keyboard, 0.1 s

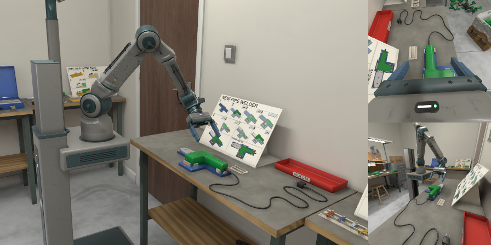R 124 435 1361, 43 65 -62, -82 -1 -57, 110. Base. Camera 575, 1 26 96, 100 -4 0

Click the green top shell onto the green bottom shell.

> a3 r5 w4 x1
